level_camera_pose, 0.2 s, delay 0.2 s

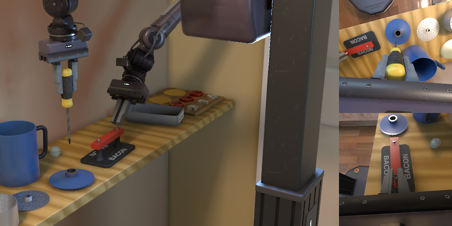R -147 560 1516, -30 68 -67, -91 0 41, 8. L -251 402 1318, 0 100 0, -76 0 -66, 28. Base. Camera 1500, 0 33 94, 100 -1 0
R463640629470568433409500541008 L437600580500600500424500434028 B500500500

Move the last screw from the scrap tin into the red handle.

R463642629470568433409500541022 L437600580500600500424500434000
